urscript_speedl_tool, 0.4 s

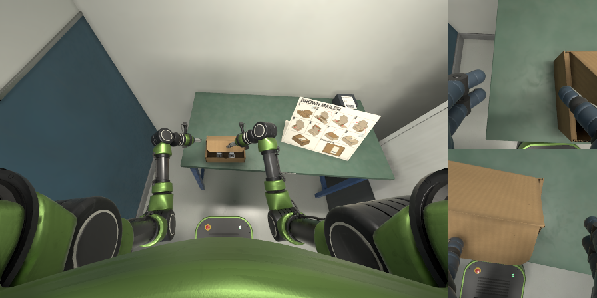R 95 750 434, 0 92 39, 96 -10 24, 126, tips 0 -75 145, 12 74 147, -12 74 147. L -189 787 480, 2 85 53, 99 4 -10, 81, tips 0 50 146, 12 -48 147, -12 -48 147. Base. Head 0 62. Camera 937, 0 88 47, 100 0 0

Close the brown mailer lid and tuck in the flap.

speedl(in_tool([0.000, 0.000, 0.000, 0.00, 0.00, 0.00]), a=5) # right
rq_move(0) # right
set_thumb([0.000, 0.000, 0.000]) # right
set_index([0.000, 0.000, 0.000]) # right
set_middle([0.000, 0.000, 0.000]) # right
speedl(in_tool([0.059, -0.005, 0.009, 0.15, -0.37, -0.09]), a=5) # left
rq_move(64) # left
set_thumb([0.000, 0.014, 0.000]) # left
set_index([0.000, -0.015, 0.000]) # left
set_middle([0.000, -0.015, 0.000]) # left
set_base([0.000, 0.000, 0.000])
set_head([0.00, 0.00])
